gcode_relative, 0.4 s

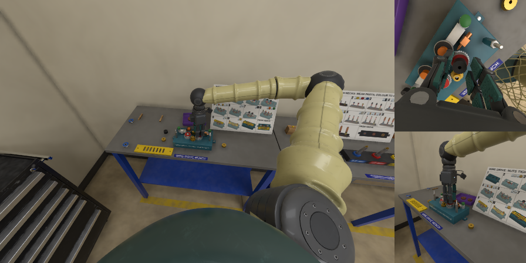R 598 -397 106, -1 0 -100, -94 33 0, 36. Base. Head -35 45. Camera 117 -48 701, 58 -40 -71, -57 -82 0

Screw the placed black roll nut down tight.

G91 G1 X0.0 Y0.1 Z0.2 A0.5 B0.0 C45.0 S35.8
